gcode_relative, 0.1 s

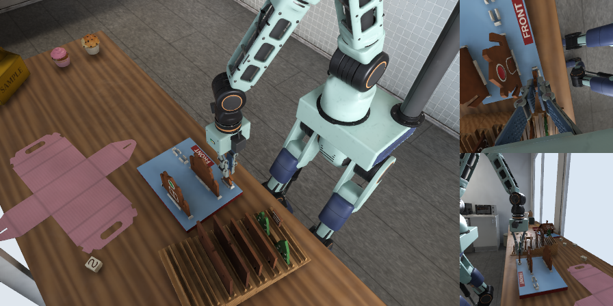R 376 -94 912, 1 0 -100, -100 0 -1, 7. Base. Camera 727 341 1690, -40 -48 -78, -77 63 0

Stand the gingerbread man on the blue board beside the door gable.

G91 G1 X0.0 Y0.1 Z-2.2 A0.0 B0.0 C0.0 S6.5
